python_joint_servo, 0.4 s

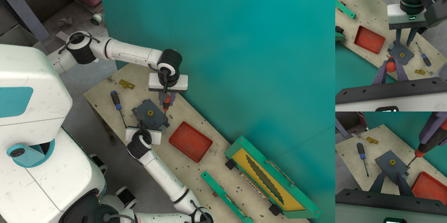R joints 50 40 -74 135 -147 77 49, 402 -36 81, 48 38 -79, 61 -79 0, 42. L joints 93 -2 -80 65 -91 101 -71, 489 -55 202, 0 0 -100, -66 75 0, 28. Torso joints 339. Base. Camera 158 -332 1049, 33 26 -91, 69 -72 4
right.servo_j([0.877, 0.706, -1.286, 2.359, -2.573, 1.345, 0.861])
right.gripper.move(0.042)
left.servo_j([1.630, -0.041, -1.389, 1.136, -1.593, 1.762, -1.240])
left.gripper.move(0.028)
torso.move(0.339)
base.move(0.000, 0.000, 0.000)

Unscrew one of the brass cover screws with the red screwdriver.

right.servo_j([0.877, 0.706, -1.285, 2.358, -2.572, 1.344, 0.861])
left.servo_j([1.628, -0.036, -1.392, 1.143, -1.593, 1.758, -0.334])
left.gripper.move(0.000)
